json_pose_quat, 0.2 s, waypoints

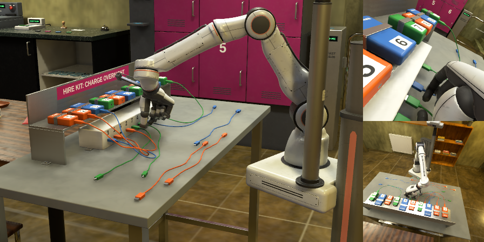R 585 291 842, 17 7 -98, 40 -92 0, 10, tips 23 45 154, 25 89 157, 9 64 89, -14 61 80, -31 59 72. Base. Camera -864 1466 1401, 70 -66 -28, -68 -73 0
{"arm": {"position": [0.585, 0.291, 0.842], "rotation": [0.018, -0.975, -0.204, -0.091], "gripper": 0.010, "thumb": [0.023, 0.045, 0.154], "index": [0.025, 0.089, 0.157], "middle": [0.009, 0.064, 0.089], "ring": [-0.014, 0.061, 0.080], "little": [-0.031, 0.059, 0.072]}, "base": [0.000, 0.000, 0.000]}

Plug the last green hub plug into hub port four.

{"arm": {"position": [0.582, 0.291, 0.840], "rotation": [0.018, -0.974, -0.208, -0.091], "gripper": 0.009, "thumb": [0.024, 0.045, 0.154], "index": [0.025, 0.088, 0.157], "middle": [0.009, 0.063, 0.101], "ring": [-0.014, 0.058, 0.086], "little": [-0.031, 0.056, 0.081]}}
